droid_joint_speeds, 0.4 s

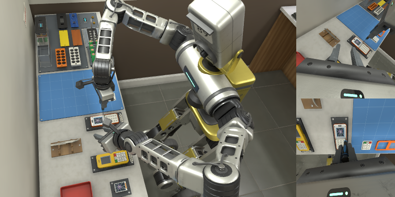R joints 105 34 -105 106 -79 81 -117, 416 -112 107, -1 0 -100, 12 -99 0, 16. L joints 120 41 -132 118 -92 13 -163, 461 43 139, 37 -67 -64, -88 -48 0, 34. Torso joints 348. Base. Camera 572 534 1006, -30 -54 -78, -93 34 12

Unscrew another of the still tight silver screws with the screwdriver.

[-0.04, 0.02, 0.08, 0.00, -0.02, 0.06, -1.35, 1.00, 0.00, 0.00, 0.00, 0.00, 0.00, 0.00, 0.00, 0.69, 0.000, 0.000, 0.000, 0.000]
